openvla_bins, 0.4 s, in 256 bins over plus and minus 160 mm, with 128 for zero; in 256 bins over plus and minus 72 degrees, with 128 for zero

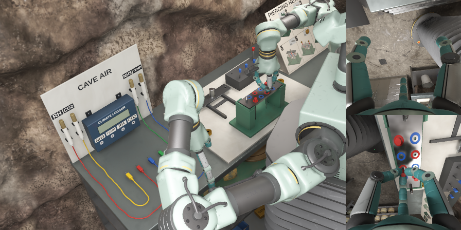R 363 -109 1525, 15 72 67, -3 -68 74, 6, tips 0 -11 146, 10 6 146, -9 5 146. L 57 132 1055, 14 73 67, 50 -64 59, 142, tips 0 82 147, 71 -41 147, -71 -41 147. Base. Camera 1159, -14 -73 -67

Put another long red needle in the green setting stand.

129 132 132 128 128 128 0 128 128 128 128 128 128 128 128 128 128 128 128 128 128 128 255 128 128 128 128 128 128 128 128 128 128 128 128
